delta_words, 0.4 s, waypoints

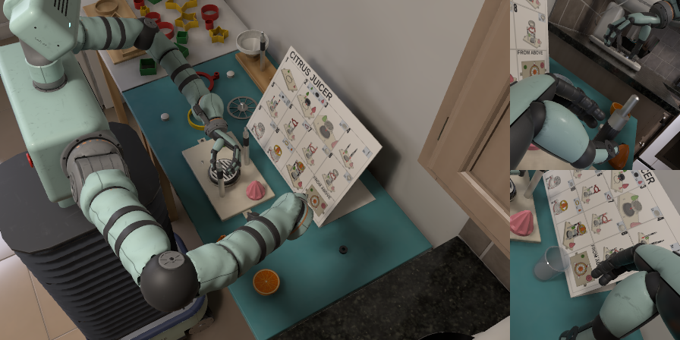R 83 1008 594, -1 100 0, 35 0 94, 65, tips 12 0 104, 17 78 106, 4 78 105. L -96 1070 788, -27 22 -94, -96 0 28, 25, tips 12 -20 104, 16 -58 105, 4 -58 105. Base. Camera 1999, -1 81 59, 100 1 0

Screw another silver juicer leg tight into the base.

R right 0 tipaway 0 close 1t500500500m500501501 L left 3 down 2 near 7 ccw 23 open 1t500500500i501500500m500500500 B500500500
